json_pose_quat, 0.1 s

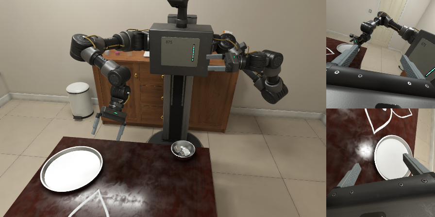R 625 -300 874, 65 -21 -73, 36 -76 54, 110. L 388 144 1152, -1 -100 -7, -100 0 7, 110. Camera 1342 17 1506, -83 -7 -55, -10 100 2
{"right": {"position": [0.625, -0.300, 0.874], "rotation": [0.210, 0.890, 0.275, 0.298], "gripper": 0.110}, "left": {"position": [0.388, 0.144, 1.152], "rotation": [0.502, 0.533, -0.500, 0.462], "gripper": 0.110}}

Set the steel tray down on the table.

{"right": {"position": [0.623, -0.300, 0.885], "rotation": [0.211, 0.891, 0.274, 0.295]}, "left": {"position": [0.388, 0.143, 1.152], "rotation": [0.502, 0.534, -0.500, 0.462]}}
